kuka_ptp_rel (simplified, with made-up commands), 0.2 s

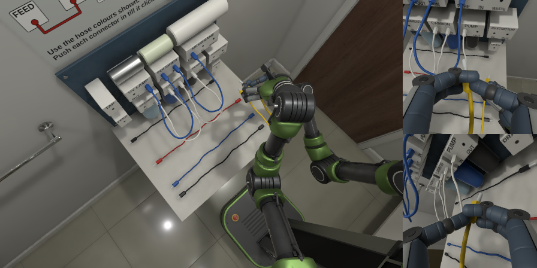R joints 17 6 111 98 -75 78, 611 -157 182, 73 60 -32, 19 -63 -75, 0, tips 0 -8 127, 12 -1 128, -12 15 132. L joints -38 45 116 6 -107 118, 585 -105 351, 69 10 -72, 5 -100 -8, 0, tips 0 8 126, 12 3 127, -12 -15 132. Torso joints 557. Base. Camera 417 254 991, 20 -20 -96, -65 -76 2

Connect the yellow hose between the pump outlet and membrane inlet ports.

R: PTP_REL {A1 -1.59, A2 7.07, A3 -9.34, A4 5.49, A5 -0.04, A6 -0.59}
L: PTP_REL {A1 3.51, A2 4.67, A3 -10.98, A4 5.66, A5 1.03, A6 -5.26}
L: SET_thumb({thumb_x 0.0, thumb_y -2.7, thumb_z -2.2})
L: SET_index({index_x 0.0, index_y 2.5, index_z -1.1})
L: SET_middle({middle_x 0.0, middle_y 2.7, middle_z -1.5})
